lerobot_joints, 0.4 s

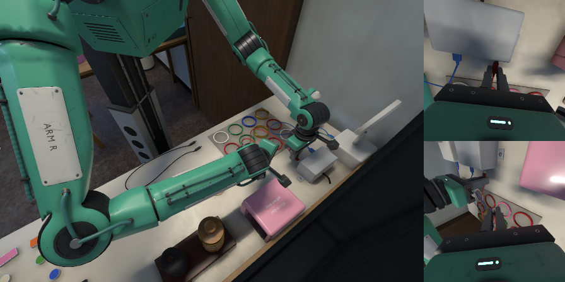R joints 20 40 -56 102 61 -40 57, 487 -87 915, 24 66 -71, -23 -67 -71, 7. L joints 35 3 -54 63 29 -83 9, 579 -5 844, 2 -2 -100, -59 -81 0, 11. Torso joints 872. Base. Camera 456 -505 1479, -25 58 -78, 94 34 -5
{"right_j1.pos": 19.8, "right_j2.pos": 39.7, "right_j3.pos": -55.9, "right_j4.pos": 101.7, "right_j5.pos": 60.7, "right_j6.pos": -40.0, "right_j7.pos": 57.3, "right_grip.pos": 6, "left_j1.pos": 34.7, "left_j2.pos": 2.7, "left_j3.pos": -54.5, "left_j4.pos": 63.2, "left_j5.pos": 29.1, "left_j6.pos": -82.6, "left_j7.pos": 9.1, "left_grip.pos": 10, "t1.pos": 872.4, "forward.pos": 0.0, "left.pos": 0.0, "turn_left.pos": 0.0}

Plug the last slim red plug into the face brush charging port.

{"right_j1.pos": 19.8, "right_j2.pos": 39.7, "right_j3.pos": -55.9, "right_j4.pos": 101.7, "right_j5.pos": 60.7, "right_j6.pos": -40.0, "right_j7.pos": 57.2, "right_grip.pos": 0, "left_j1.pos": 35.3, "left_j2.pos": 2.1, "left_j3.pos": -54.6, "left_j4.pos": 61.6, "left_j5.pos": 29.2, "left_j6.pos": -82.5, "left_j7.pos": 8.3, "left_grip.pos": 0, "t1.pos": 872.4, "forward.pos": 0.1, "left.pos": 0.0, "turn_left.pos": 0.0}
